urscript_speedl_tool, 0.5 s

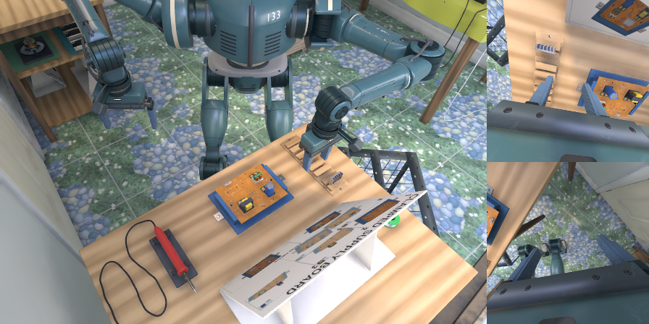R -283 656 618, 0 100 0, -100 0 0, 110. L 207 738 566, 0 100 0, -81 0 -58, 56. Base. Camera 852, 1 80 60, 100 -1 0

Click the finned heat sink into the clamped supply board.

speedl(in_tool([0.000, 0.000, 0.000, 0.00, 0.00, 0.00]), a=5) # right
rq_move(0) # right
speedl(in_tool([0.073, -0.113, 0.075, 0.00, 0.00, 0.00]), a=5) # left
rq_move(126) # left
set_base([0.000, 0.000, 0.000])
